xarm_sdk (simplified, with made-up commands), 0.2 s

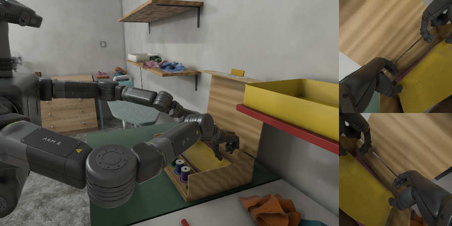R 721 -226 99, 28 7 -96, 92 28 29, 35, tips 15 22 124, 24 72 125, 6 72 126, -10 40 66, -22 39 60. L 716 -41 99, 29 -7 -96, -93 21 -30, 34, tips 15 -22 125, 24 -71 126, 6 -72 126, -10 -41 66, -21 -39 60. Base. Camera 280 -794 492, 35 88 -32, 93 -37 -1
right.set_servo_cartesian([721.2, -226.0, 99.0, 163.2, 0.8, 106.6])
right.set_gripper_position(309)
right.move_thumb(15.0, 21.8, 124.4)
right.move_index(23.5, 71.7, 125.2)
right.move_middle(6.2, 71.6, 125.6)
right.move_ring(-10.2, 40.1, 65.7)
right.move_little(-21.6, 39.1, 59.7)
left.set_servo_cartesian([716.1, -40.9, 98.9, -162.8, -0.1, -102.7])
left.set_gripper_position(303)
left.move_thumb(15.0, -22.2, 124.6)
left.move_index(23.8, -71.3, 125.5)
left.move_middle(6.3, -71.6, 125.7)
left.move_ring(-10.0, -40.5, 65.6)
left.move_little(-21.5, -38.7, 59.9)
base.move(0.0, 0.0, 0.0)

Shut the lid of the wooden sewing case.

right.set_servo_cartesian([706.5, -226.5, 120.7, 165.9, 0.1, 106.7])
right.set_gripper_position(312)
right.move_thumb(15.1, 21.8, 124.4)
right.move_index(23.3, 72.5, 125.4)
right.move_middle(6.2, 72.0, 125.7)
right.move_ring(-10.2, 40.0, 65.7)
right.move_little(-21.4, 39.1, 59.8)
left.set_servo_cartesian([700.2, -40.7, 120.6, -165.6, -1.1, -102.7])
left.set_gripper_position(301)
left.move_thumb(15.1, -21.6, 124.7)
left.move_index(23.1, -71.7, 125.8)
left.move_middle(6.3, -71.6, 125.9)
left.move_ring(-10.0, -40.6, 65.2)
left.move_little(-21.2, -38.8, 60.0)
base.move(-0.1, 0.0, 0.0)
